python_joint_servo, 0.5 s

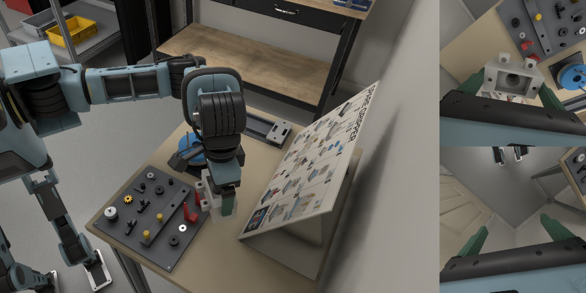R joints 159 18 -86 86 -54 107 -105, 429 -54 1186, 0 0 -100, 0 100 0, 110. L joints 120 75 -66 95 -89 113 -84, 462 500 1009, 1 0 -100, -97 23 -1, 100. Torso joints 354. Base. Camera 784 299 1554, -58 35 -74, 50 87 3
right.servo_j([2.769, 0.315, -1.494, 1.495, -0.940, 1.867, -1.838])
right.gripper.move(0.110)
left.servo_j([2.090, 1.313, -1.146, 1.655, -1.546, 1.970, -1.461])
left.gripper.move(0.100)
torso.move(0.354)
base.move(0.000, 0.000, 0.000)

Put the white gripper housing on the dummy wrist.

right.servo_j([2.768, 0.315, -1.495, 1.493, -0.941, 1.867, -1.840])
left.servo_j([2.072, 1.613, -1.052, 1.885, -1.413, 2.026, -1.926])
left.gripper.move(0.089)
